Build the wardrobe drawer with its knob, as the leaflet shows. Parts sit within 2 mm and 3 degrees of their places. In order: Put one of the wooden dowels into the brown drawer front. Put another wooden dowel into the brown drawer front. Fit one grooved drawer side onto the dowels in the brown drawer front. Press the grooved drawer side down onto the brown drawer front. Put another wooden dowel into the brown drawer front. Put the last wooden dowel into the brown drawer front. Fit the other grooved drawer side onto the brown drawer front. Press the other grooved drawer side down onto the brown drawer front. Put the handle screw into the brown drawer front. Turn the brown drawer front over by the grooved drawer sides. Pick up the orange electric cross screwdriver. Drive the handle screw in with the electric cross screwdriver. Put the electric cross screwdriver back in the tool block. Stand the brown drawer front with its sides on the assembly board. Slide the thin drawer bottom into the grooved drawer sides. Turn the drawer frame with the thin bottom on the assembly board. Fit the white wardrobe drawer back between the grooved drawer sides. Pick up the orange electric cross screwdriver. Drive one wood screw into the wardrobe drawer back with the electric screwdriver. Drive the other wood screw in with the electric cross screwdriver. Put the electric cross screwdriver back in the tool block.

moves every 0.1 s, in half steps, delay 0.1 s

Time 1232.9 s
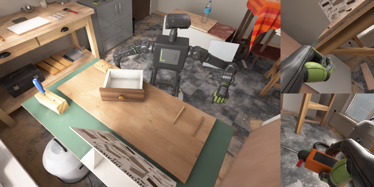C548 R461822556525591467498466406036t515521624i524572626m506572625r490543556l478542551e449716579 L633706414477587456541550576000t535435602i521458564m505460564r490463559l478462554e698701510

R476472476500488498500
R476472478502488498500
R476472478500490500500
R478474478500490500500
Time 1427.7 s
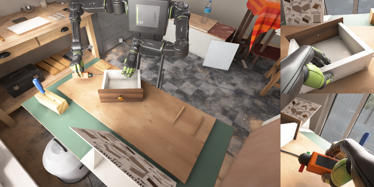C548 R406674455527580446490447416035t506521624i522569625m504571625r490543556l478542551e388603559 L476671459459591493497506600008t515463623i524440625m503440625r488417622l470415610e565622455

hold
hold
hold
L484512502
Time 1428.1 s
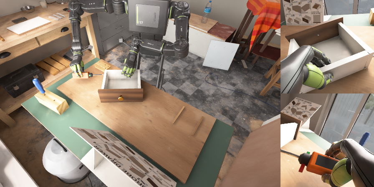C548 R406674455527580446490447416035t506521624i522569625m504571625r490543556l478542551e388603558 L476671459459591493497506600008t515463623i524440625m503440625r488417622l470415610e565622455

hold
hold
R524502500
hold
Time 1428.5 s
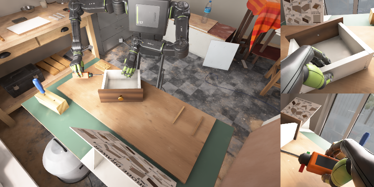C548 R406674455527580446490447416035t506521624i522569625m504571625r490543556l478542551e387603558 L476671459459591493497506600008t515463623i524440625m503440625r488417622l470415610e565622455

L482512502
hold
hold
hold
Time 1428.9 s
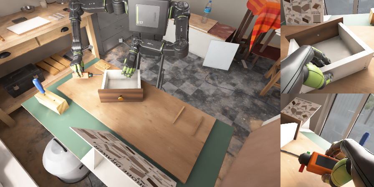C548 R406674455527580446490447416035t506521624i522569625m504571625r490543556l478542551e387603558 L476671459459591493497506600008t515463623i524440625m503440625r488417622l470415610e565622455

R524502498
hold
hold
hold
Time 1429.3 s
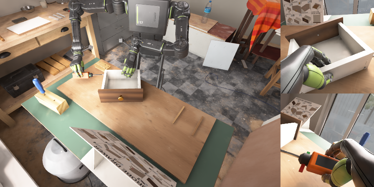C548 R406674455527580446490447416035t506521624i522569625m504571625r490543556l478542551e388603558 L476671459459591493497506600008t514463623i524440625m503440625r488417622l470415610e565622455

hold
hold
hold
hold
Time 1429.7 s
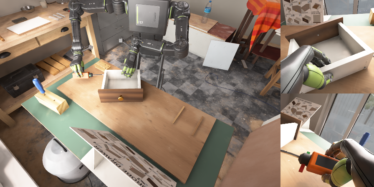C548 R406674455527580446490447416035t506520624i522569625m504571625r490543556l478542551e388603558 L476671459459591493497506600008t514463623i524440625m503440625r488417622l470415610e565622455

hold
R524502498
hold
L482514502
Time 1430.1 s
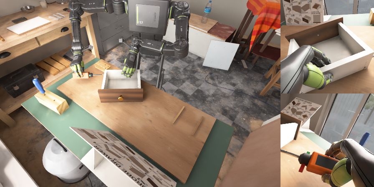C548 R406674455527580446490447416035t506520624i522569625m504571625r490543556l478542551e388603558 L476671459459591493497506600008t514463623i524440625m503440625r488417622l470415610e565622455

R524500500
hold
R524502498
hold
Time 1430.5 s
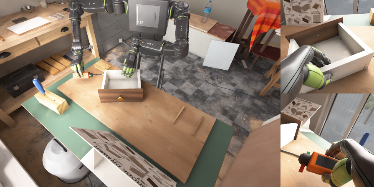C548 R406674455527580446490447416035t506520624i522569625m504571625r490543556l478542551e387603558 L476671459459591493497506600008t514463623i524440625m503440625r488417622l470415610e565622455

hold
hold
hold
hold
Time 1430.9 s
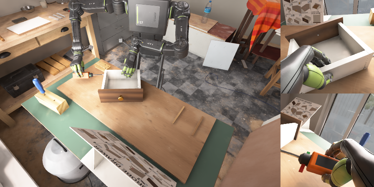C548 R407674455527580446490447416035t506520624i522569625m504571625r490543556l478542551e388603558 L476671459459591493497506600008t514463623i524440625m503440625r488417622l470415610e565622455

hold
hold
hold
hold
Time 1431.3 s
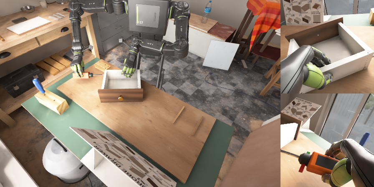C548 R407674455527580446490447416035t506520624i522569625m504571625r490543556l478542551e388603558 L476671459459591493497506600008t514463623i524440625m503440625r488417622l470415610e565622455

hold
hold
hold
hold
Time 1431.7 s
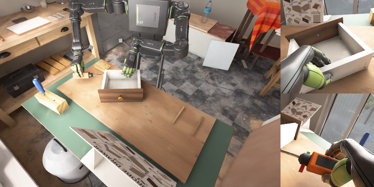C548 R407674455527580446490447416035t506520624i522569625m504571625r490543556l478542551e388603558 L476671459459591493497506600008t514463623i524440625m503440625r488417622l470415610e565622455

hold
hold
hold
hold
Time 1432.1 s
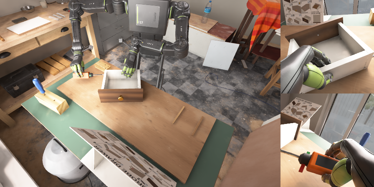C548 R407674455527580446490447416035t506520624i522569625m504571625r490543556l478542551e388603558 L476671459459591493497506600008t514463623i524440625m503440625r488417622l470415610e565622455

hold
hold
hold
hold
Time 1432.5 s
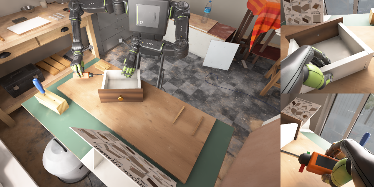C548 R407674455527580446490447416035t506520624i522569625m504571625r490543556l478542551e388603558 L476671459459591493497506600008t514463623i524440625m503440625r488417622l470415610e565622455

hold
hold
hold
hold
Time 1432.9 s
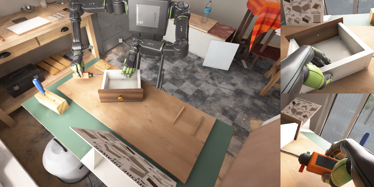C548 R407674455527580446490447416035t506520624i522569625m504571625r490543556l478542551e388603558 L476671459459591493497506600008t514463623i524440625m503440625r488417622l470415610e565622455

hold
hold
hold
R524502498
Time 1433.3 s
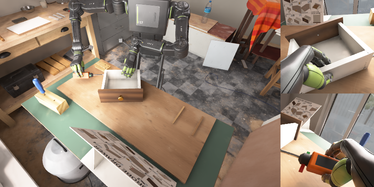C548 R407674455527580446490447416035t506520624i522569625m504571625r490543556l478542551e387603558 L476671459459591493497506600008t514463623i524440625m503440625r488417622l470415610e565622455

hold
hold
R526502500 L482512502
hold
